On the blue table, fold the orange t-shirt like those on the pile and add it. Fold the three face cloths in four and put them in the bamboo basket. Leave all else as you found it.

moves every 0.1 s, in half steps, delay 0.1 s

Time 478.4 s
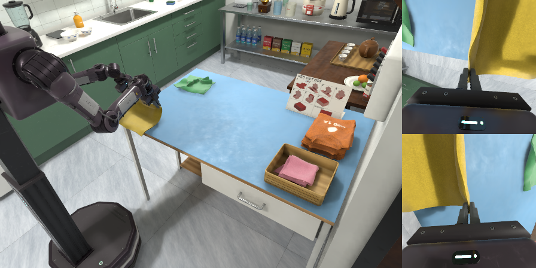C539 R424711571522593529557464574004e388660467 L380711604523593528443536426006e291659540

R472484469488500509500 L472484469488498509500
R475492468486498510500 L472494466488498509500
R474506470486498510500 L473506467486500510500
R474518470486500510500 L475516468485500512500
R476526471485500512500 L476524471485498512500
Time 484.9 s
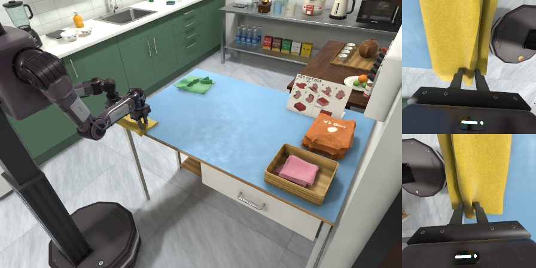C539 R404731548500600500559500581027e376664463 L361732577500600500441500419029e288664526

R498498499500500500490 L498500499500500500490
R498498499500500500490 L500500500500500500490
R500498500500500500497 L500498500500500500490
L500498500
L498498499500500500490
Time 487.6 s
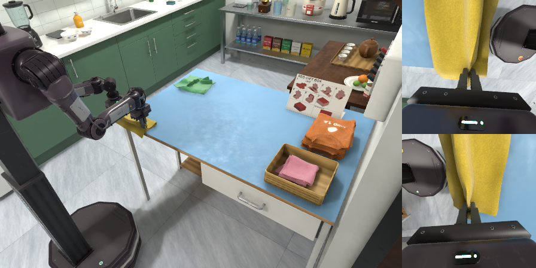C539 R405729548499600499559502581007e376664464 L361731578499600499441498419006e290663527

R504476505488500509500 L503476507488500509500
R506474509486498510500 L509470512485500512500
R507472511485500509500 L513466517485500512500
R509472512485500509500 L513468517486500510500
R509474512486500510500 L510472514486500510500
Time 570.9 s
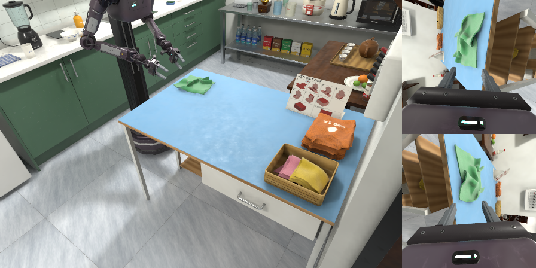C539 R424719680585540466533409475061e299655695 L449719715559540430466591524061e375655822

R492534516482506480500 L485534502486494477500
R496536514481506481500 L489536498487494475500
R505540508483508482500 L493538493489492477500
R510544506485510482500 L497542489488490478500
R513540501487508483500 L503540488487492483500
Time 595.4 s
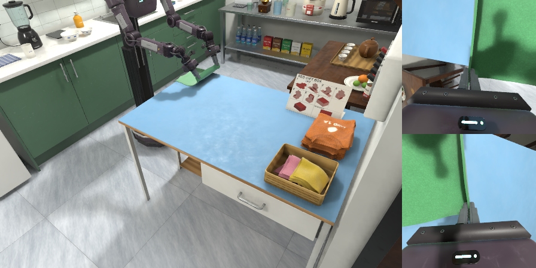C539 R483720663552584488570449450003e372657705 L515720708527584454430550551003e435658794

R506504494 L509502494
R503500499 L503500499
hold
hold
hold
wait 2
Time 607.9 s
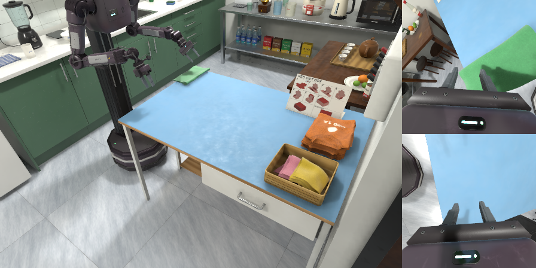C539 R408703615535591479578459452048e301663635 L477708720563567460422550461051e358661767

L514506527471482505500
L512504526472482506500
L510504525471484508500
L510506525471484508500
L511506523471482508500e511506483
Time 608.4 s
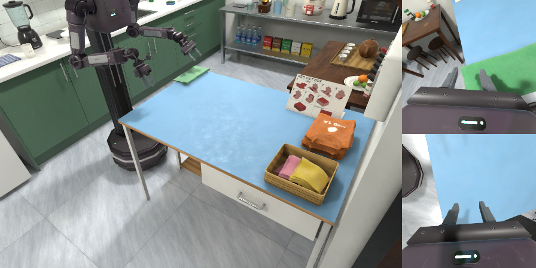C539 R408703615535591479578459452048e301663635 L481710727566559453428530438051e359662764

L511506523471484508500e513506482
L510506522471484508500
L510506522470484510500
L509506524470484510500
L511506523473484509500
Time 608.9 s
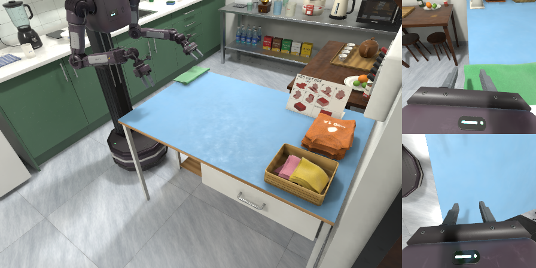C539 R408703615535591479578459452048e301663635 L484712733568551448438504422051e363664761

L510508522472484511500
L509506520470486510500
L509508520471484508500
L507508519471484508500
L504508517472484511500
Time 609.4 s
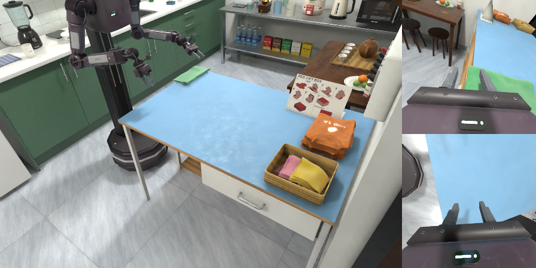C539 R408703615535591479578459452048e301663635 L487715739572543446451476416051e367665759

L505508515472484511500
L504510512470484510500
L504510512470486510500
L503508511470488510500
L504508509470490510500
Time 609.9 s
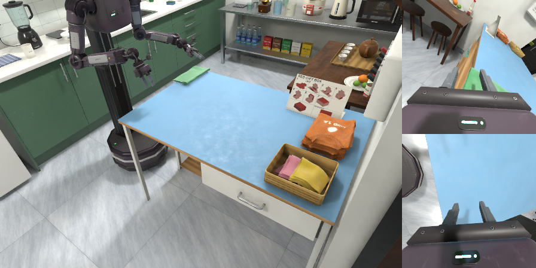C539 R408703615535591479578459452048e301663635 L489718742576535445466449421051e371665757

L500508507469492509500
L502506508469494509500
L502508508468496511500
L502508508468494511500
L500508507468494511500
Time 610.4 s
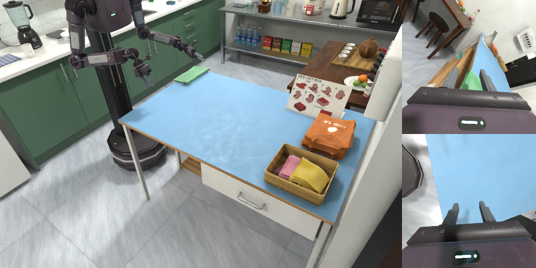C539 R408703615535591479578459452048e301663635 L490720744576526441476426437051e377665759

L500508504469494509500
L500508504469494509500
L500510504466494509500
L501512506466494509500
L501514503469496509500
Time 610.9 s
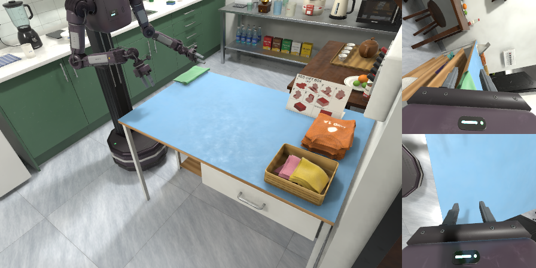C539 R408703615535591479578459452048e301663635 L490724746578513439488407465051e389663764

L500512500469496509500
L501514498469494509500e581464533
L498518503472494511500e566468527
L495520511477494511500
L496518500479496508500
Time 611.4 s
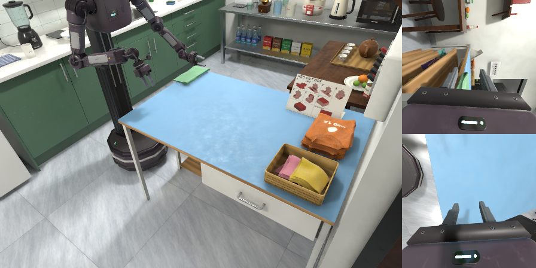C539 R408703615535591479578460452048e301663635 L491728747580504440498401490051e404657770

L498520485483498504500
L499520476
L501520472497500501500e501506479
L499516478e495506485
hold
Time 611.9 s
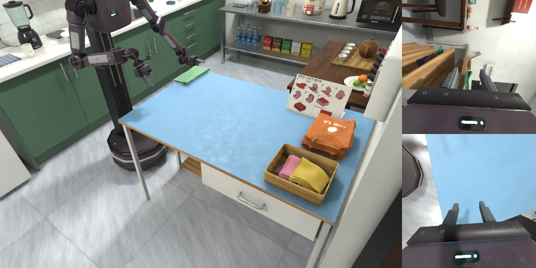C539 R408703615535591479578460452048e301663635 L491734742581500441500400500051e405657766

L498500496
L498498499
hold
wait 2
L497498498
hold
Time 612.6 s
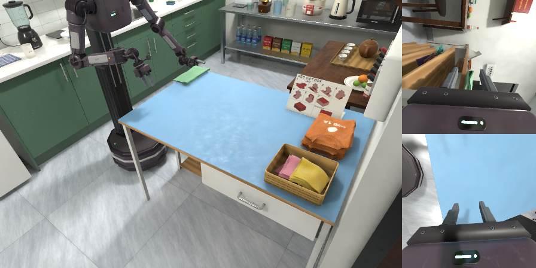C539 R408703615535591479578460452048e301663635 L491734741581500441500400500051e405657766

hold
L498496499
hold
L497498498
L494498491
L489496484
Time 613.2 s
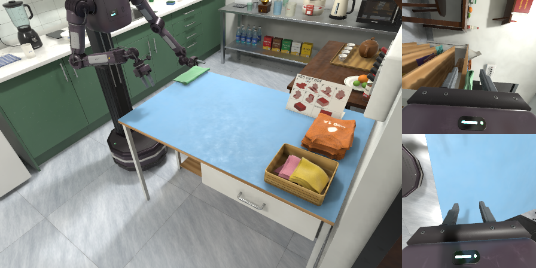C539 R408703615535591479578459452048e301663635 L491734741581501441501400500051e405658766

L487496480
L485496479499500497500
L485496479
L485494482
L485494482
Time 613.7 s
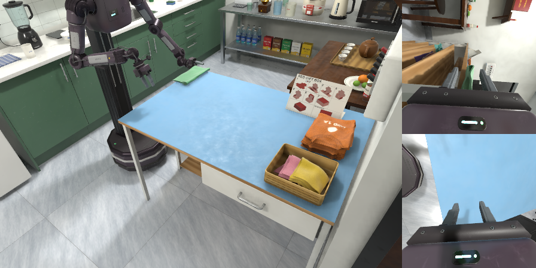C539 R408703615535591479578459452048e301663635 L488734736581499441500400500051e401659765

L485494482
L490494489
hold
hold
L497498501500500500460
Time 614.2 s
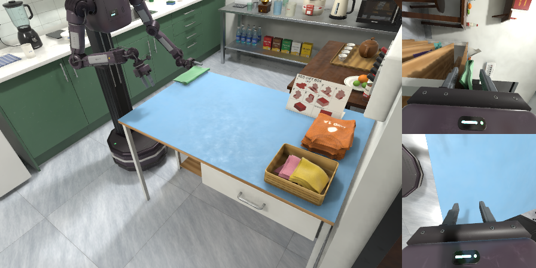C539 R408703615535591479578460452048e301663635 L486733733581500441500400500051e396661764

L497498501500500500460
L498498499500500500460
hold
hold
L497498501500500500461
hold
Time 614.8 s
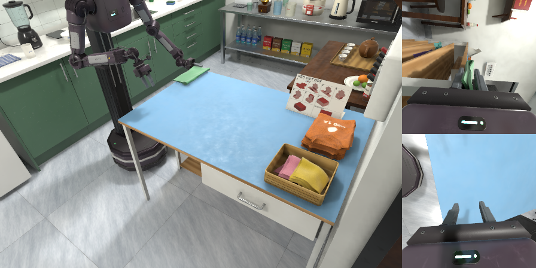C539 R408703615535591479578459452048e301663635 L486733733581500441500400500011e396661764

hold
hold
hold
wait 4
L497492498505500496500
L497488498510500492500
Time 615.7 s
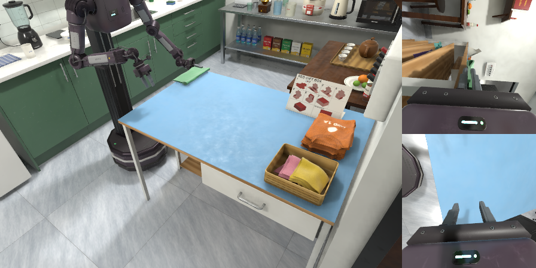C539 R408703615535591479578460452048e301663635 L486733733581500441499400499006e395662764

L495484497516500489500
L494480494521500485500
L491478495525500482500
L491476492526500481500
L491474492527500479500
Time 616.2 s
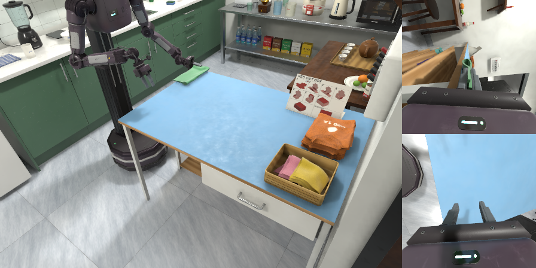C539 R408703615535591479578460452048e301663635 L485728731581500441485403479006e384664764

L491474492527500479500
L490476489527500479500
L488478488526500481500e470504491
L488476485526500481500
L486476484527502479500
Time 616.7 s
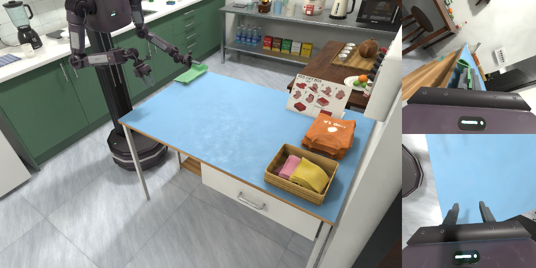C539 R408703615535591479578460452048e301663635 L482722728581500441468416456006e374665762

L486478484527502479500
L484478483526500481500
L485476482526500481500
L484476481526500481500
L484476481527502479500
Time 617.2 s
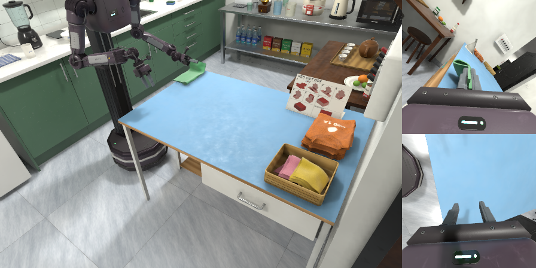C539 R408703615535591479578459452048e301663635 L479716723580500440454437437006e365664762

L482474480525502478500
L482474480524500480500
L481474477526500481500
L480474476527502479500
L478476475527502479500
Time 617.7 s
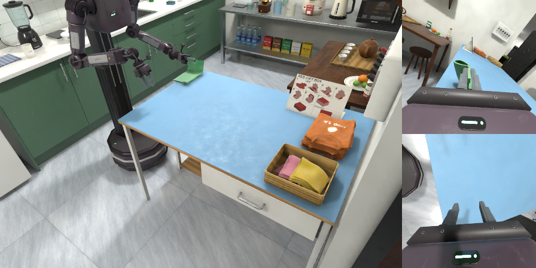C539 R408703615535591479578460452048e301663635 L474709717580500439443465426006e357662762

L480480476526500481500
L478486475524500480500
L478488475525500478500
L479490473527502479500
L477490472526502481500
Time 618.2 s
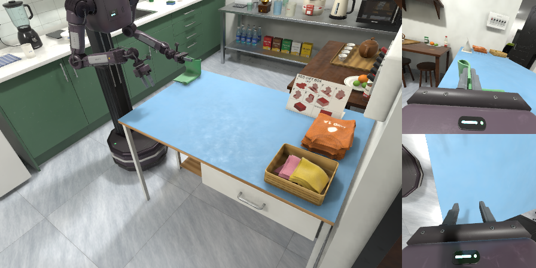C539 R408703615535591479578460452048e301663635 L469706710579500439439495421006e351660763

L475494473526500481500
L473498467527500479500
L472504466525502478500
L471514463524502480500
L469522462526502481500
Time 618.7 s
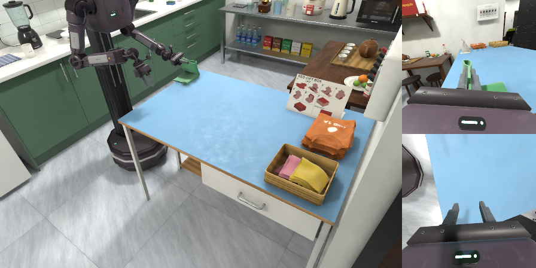C539 R408703615535591479578459452048e301663635 L462707701578500438440526424006e348659763

L469526462526502481500
L469532462523502481500
L469534459522502480500
L469536462520502482500
L473536467518500485500
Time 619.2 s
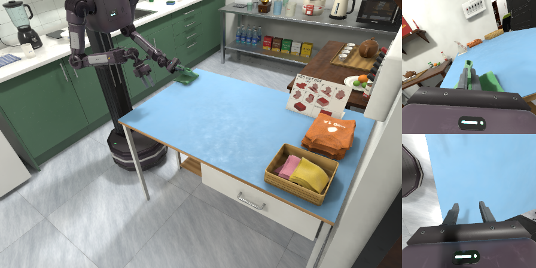C539 R408703615535591479578460452048e301663635 L453716690577500437446552434006e350660761

L479530473515500491500
L484524481511500493500
L488516488509502494500
L494508494
hold
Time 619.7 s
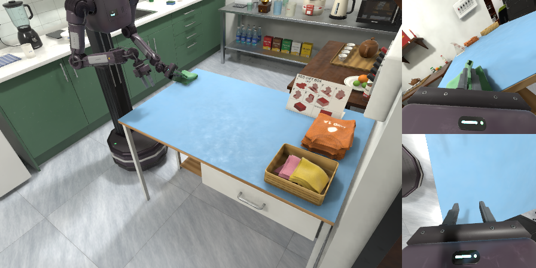C539 R408703615535591479578459452048e301663635 L450722685577500436450562440006e352661759

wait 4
L498500503
hold
hold
hold
L499498502498500499540
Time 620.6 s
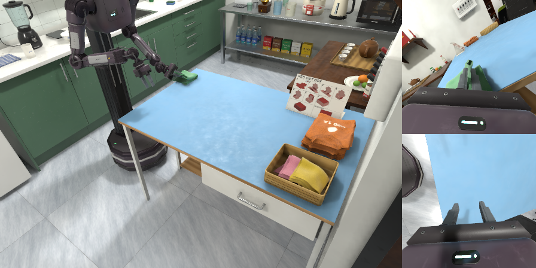C539 R408703615535591479578459452048e301663635 L450722685577500436449562440006e352661759

L499498502498500499540
L500500500500500500540
L500500500502500501540
L497498501500500500536
hold
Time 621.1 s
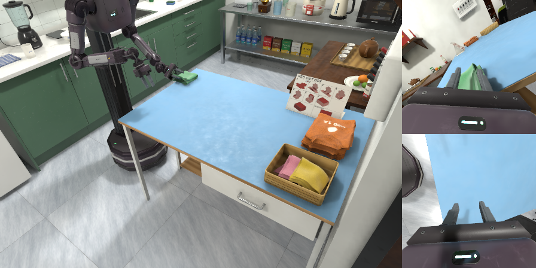C539 R408703615535591479578459452048e301663635 L450722685577500436449561439053e352662759

hold
L499500502
L498500499
L498498496
L493496493
L488494488
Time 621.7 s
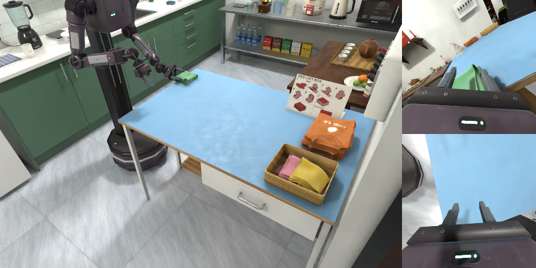C539 R408703615535591479578460452048e301663635 L449722684577500436449561439060e352662758

L486494484
L484496481
L484496481
L485498482
L488498485e492500483
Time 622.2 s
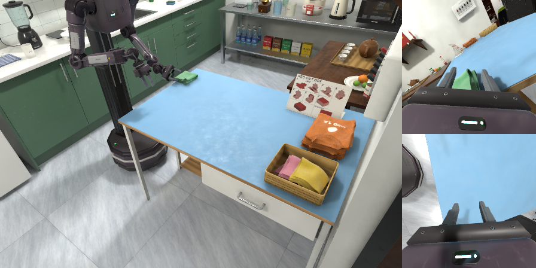C539 R408703615535591479578459452048e301663635 L446721679577500436449561439060e350661757

L491498492e492500486
L495500497e498500496
hold
hold
hold
L490498505501498498500
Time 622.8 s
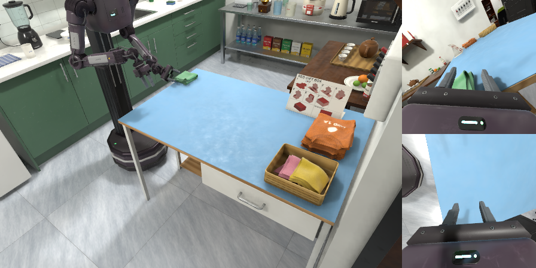C539 R408703615535591479578459452048e301663635 L444721677577500436449561439060e349661754

L480496509502498497503
L470496514504500498500
L466498521504500498504
L465498526505498496500
L464500527507498493503
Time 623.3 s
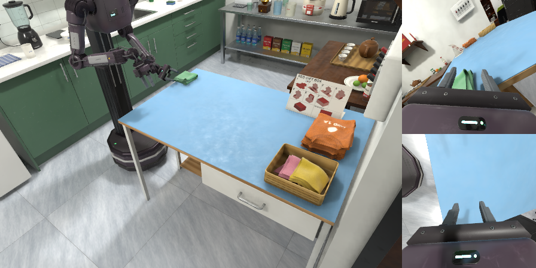C539 R408703615535591479578459452048e301663635 L438721681578500437451564441064e344658758

L467502531515498488500
L468506532522498483500
L471510532524498480500
L474514531524498480504
L483516527523496481500
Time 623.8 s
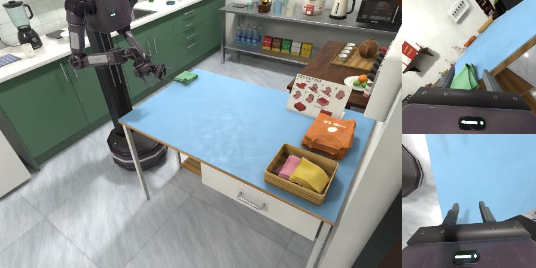C539 R408703615535591479578459452048e301663635 L429722689579500438463580453070e340655763

L491516523523498481500
L499514521524498480500
L507514523524498480500
L510516525525498482500
L514516527525498482500
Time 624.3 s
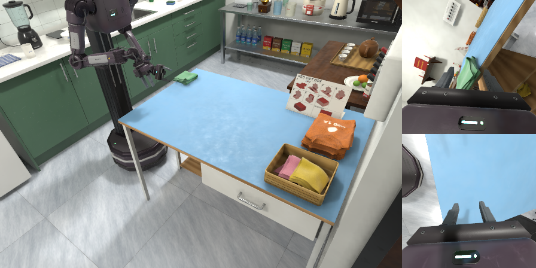C539 R408703615535591479578460452048e301663635 L429727695580500440480594473070e343656766

L516518527525498482500
L521516527523498481500
L527516524519498484500
L534514521517498487500
L538512514515500491500
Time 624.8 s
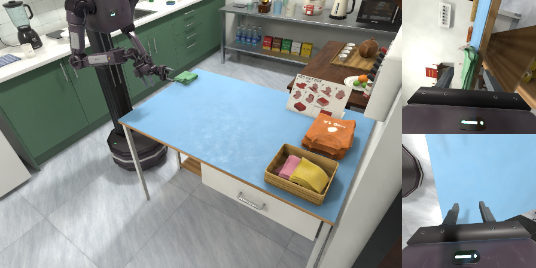C539 R408703615535591479578459452048e301663635 L435732702581499441496600493070e350659767

L537508504511500493500
L534504495
L528500489
L519500488
L511500490
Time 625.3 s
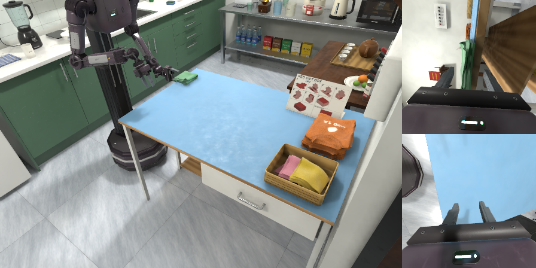C539 R408703615535591479578460452048e301663635 L445733702581500441500600500070e356661765

L506498494
hold
hold
hold
L500504500
L504508498
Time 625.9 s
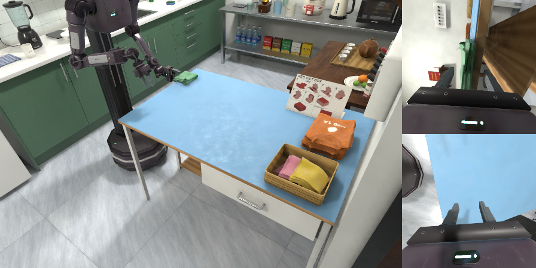C539 R408703615535591479578459452048e301663635 L446733701581500441500600500070e357662765

L510508492
L514508490
L511510490
L510510492
L505512496
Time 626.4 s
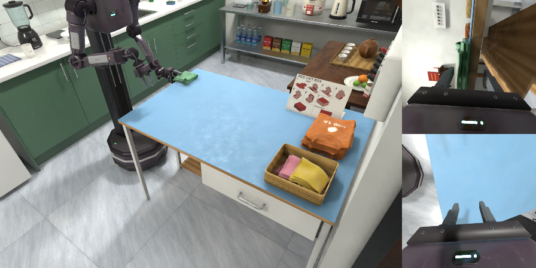C539 R408703615535591479578460452048e301663635 L449736698581500441500600500070e361664761

L503512499
L499512502
L500510500
L499508502
L499506502
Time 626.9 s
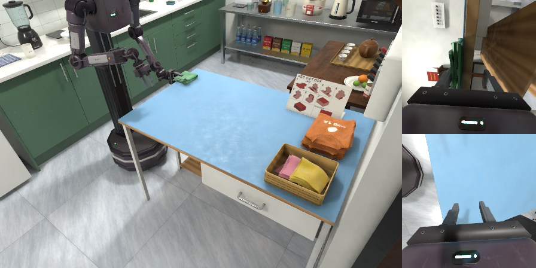C539 R408703615535591479578459452048e301663635 L450739698581500441500600500071e364665759

hold
L496502502
L492502505
L491502506
L491502506
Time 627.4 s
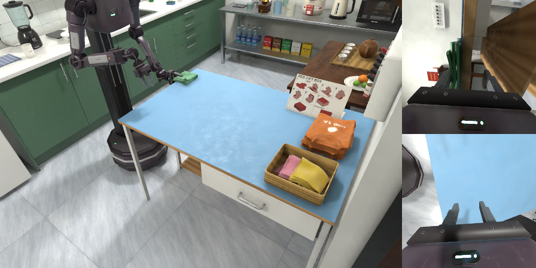C539 R408703615535591479578460452048e301663635 L449740698581499441501600500071e364665759

L490502508
L490502508
L491502506
hold
L496500502
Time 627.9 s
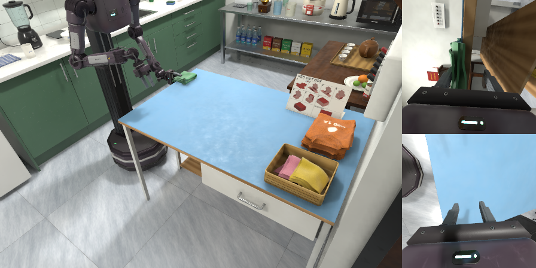C539 R408703615535591479578459452048e301663635 L447740699581499441501600500071e363664759

hold
hold
L495496504500500500497
L494488506
L494482506500500500487
L494478506500502500476
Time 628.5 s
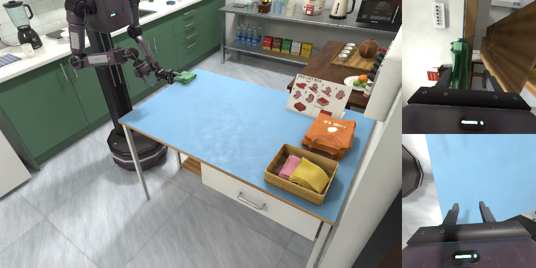C539 R408703615535591479578460452048e301663635 L447739700581500442500600500070e361664761

L495476504
L496478502500500500484
L496480502
L496482502500500500490
L498486503
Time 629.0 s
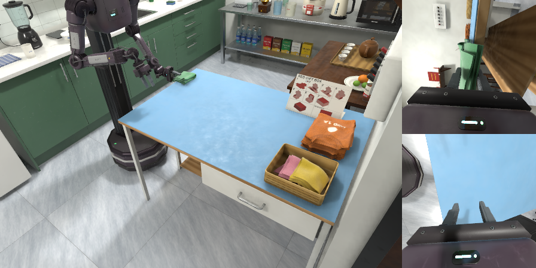C539 R408703615535591479578460452048e301663635 L446733701581500441500600500029e356661766

L499490502500500500490
L500492500500500500488
L500496500498500499492
L500498500498500499492
L501500498500500500494
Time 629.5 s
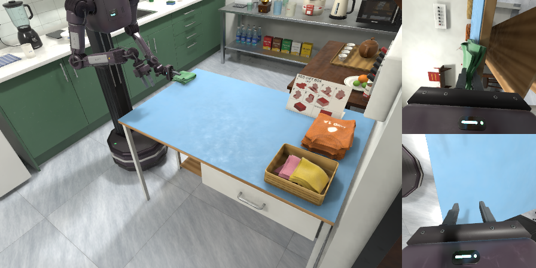C539 R408703615535591479578459452048e301663635 L446731701581500441500600500011e356661767

L500500500500500500495
L499500502500500500495
hold
hold
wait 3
L500486500502500501500
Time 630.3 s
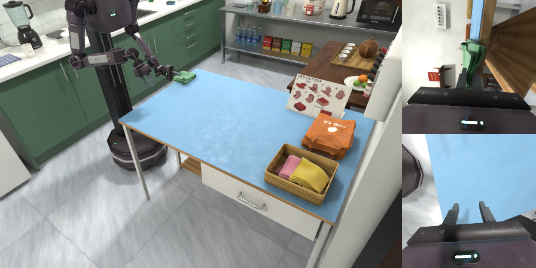C539 R408703615535591479578459452048e301663635 L446731701581501441499600500010e356661767

L501472498502498504500
L501460498504498505500e471484517
L504452498506500509500e467480522
L505444496507500511500
L508440498507500511500
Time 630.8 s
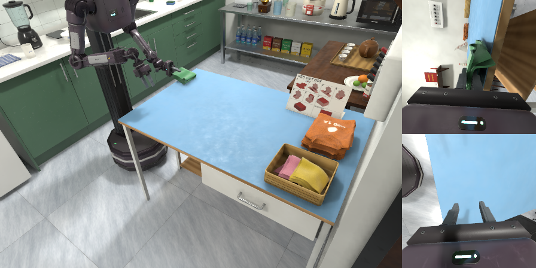C539 R408703615535591479578459452048e301663635 L447720700581510442492600506010e348656773

L509438496509500512500
L510440495509500512500
L512440496509500512500
L511440497509500512500
L508438498509500512500
